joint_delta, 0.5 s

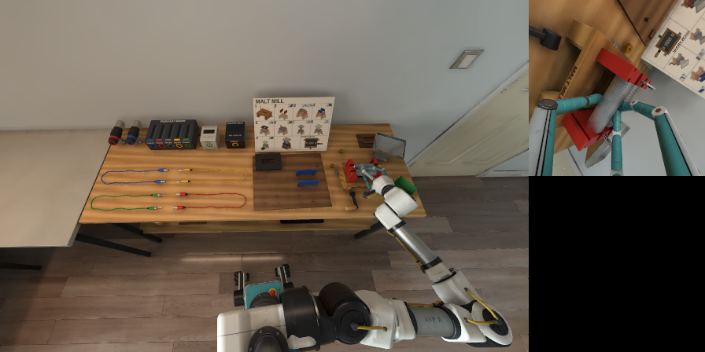R joints 120 109 -126 125 39 -37 44, 574 -574 119, 81 -10 -58, 58 -3 81, 16, tips 0 -34 199, 2 3 199, -5 3 199. Torso joints 254. Base. Camera 147 -20 979, 47 -5 -88, -13 -99 -1

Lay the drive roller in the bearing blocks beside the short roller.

R498496499496503500501502t500499500i501500500m499500500 B500500500
